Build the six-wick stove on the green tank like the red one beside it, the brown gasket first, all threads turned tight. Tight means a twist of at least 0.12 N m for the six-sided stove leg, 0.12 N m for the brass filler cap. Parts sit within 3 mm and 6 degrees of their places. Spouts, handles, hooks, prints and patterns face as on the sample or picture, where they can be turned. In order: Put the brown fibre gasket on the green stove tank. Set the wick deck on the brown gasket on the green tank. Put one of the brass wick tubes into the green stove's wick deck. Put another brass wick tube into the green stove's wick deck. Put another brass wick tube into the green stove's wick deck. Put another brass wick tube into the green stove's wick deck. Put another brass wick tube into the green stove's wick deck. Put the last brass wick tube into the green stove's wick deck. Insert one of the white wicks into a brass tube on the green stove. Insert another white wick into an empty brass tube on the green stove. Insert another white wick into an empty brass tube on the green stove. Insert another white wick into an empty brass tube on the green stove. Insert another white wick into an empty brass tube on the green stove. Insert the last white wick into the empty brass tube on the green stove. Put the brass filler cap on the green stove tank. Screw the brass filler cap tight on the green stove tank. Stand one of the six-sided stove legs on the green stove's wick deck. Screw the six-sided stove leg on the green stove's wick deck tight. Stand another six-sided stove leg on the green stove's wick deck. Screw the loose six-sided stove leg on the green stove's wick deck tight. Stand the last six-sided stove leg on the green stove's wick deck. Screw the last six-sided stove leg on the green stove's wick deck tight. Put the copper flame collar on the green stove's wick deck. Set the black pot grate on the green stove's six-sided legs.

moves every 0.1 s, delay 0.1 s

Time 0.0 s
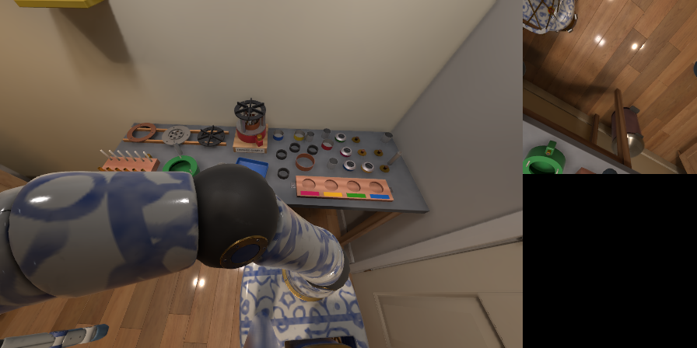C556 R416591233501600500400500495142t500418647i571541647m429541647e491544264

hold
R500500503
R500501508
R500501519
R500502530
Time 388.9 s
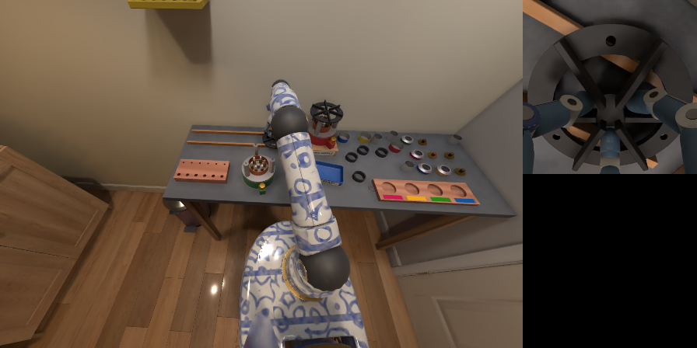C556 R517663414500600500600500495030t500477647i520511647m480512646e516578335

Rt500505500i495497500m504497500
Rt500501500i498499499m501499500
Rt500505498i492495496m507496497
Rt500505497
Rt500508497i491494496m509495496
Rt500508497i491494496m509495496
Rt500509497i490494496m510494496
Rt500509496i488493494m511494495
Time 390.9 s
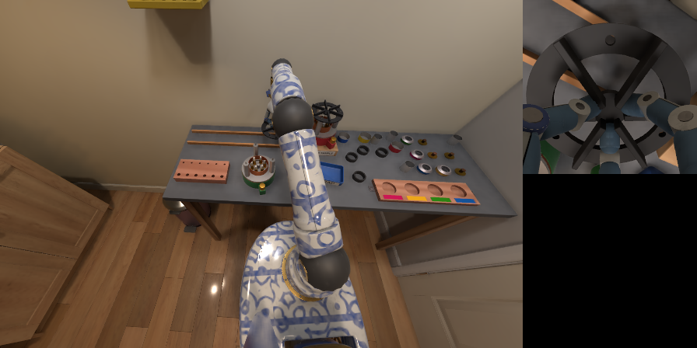C556 R515641409500600500600500493020t500484646i516509647m484509646e516567328

R480467452500507500500
R477479445499508500500
R476486442499509500500
R476491441499509500500
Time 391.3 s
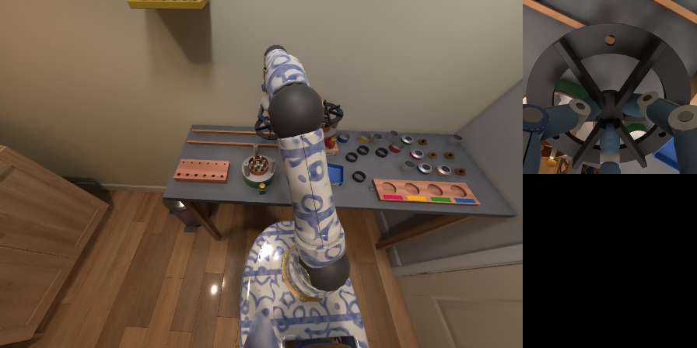C556 R508627391500600501599500483020t500484646i516509647m484509646e513550310

R477494443499509500500
R480497449499508500500
R483501458499507500500
R488505471499504500500
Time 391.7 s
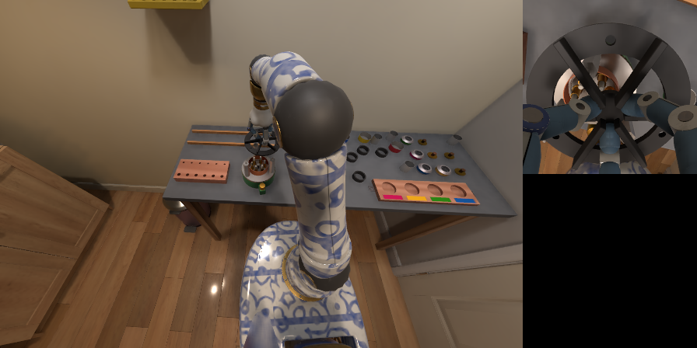C556 R498624368501600501596500471020t500484646i516509647m484509646e515539290

R493507483499502500500
R496506493
hold
hold
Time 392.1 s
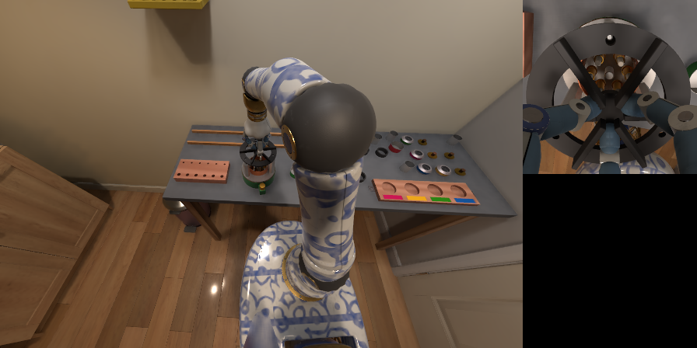C556 R495627360501600501594500467020t500484646i516509647m484509646e516537285

hold
hold
R500500499500500499500
R499503498500499498500
R499504497500499498500
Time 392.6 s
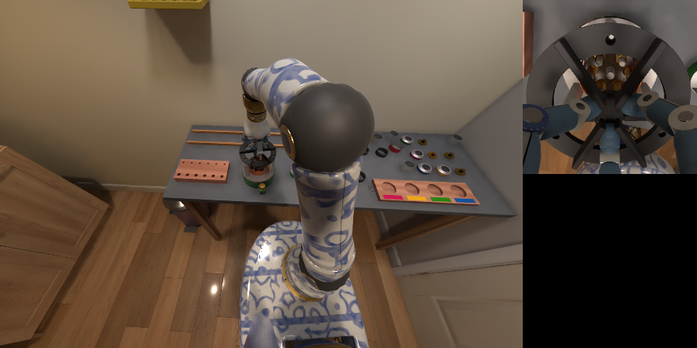C556 R495627360501600500594499467020t500484646i516509647m484509646e516537285

R499504498
R500504499500500499500
R500504500
R500498500500500500500
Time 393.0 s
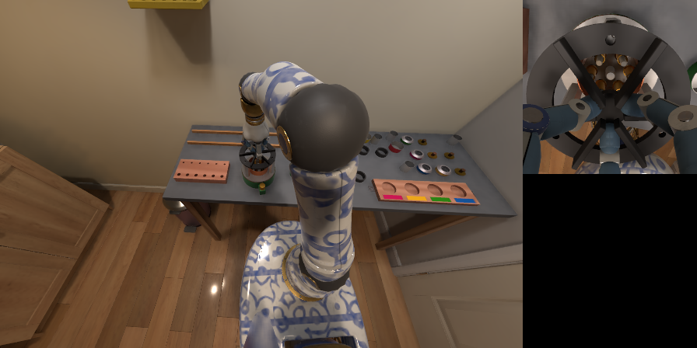C556 R494630359503600500595497468020t500484646i516509647m484509646e515537286

hold
hold
hold
hold
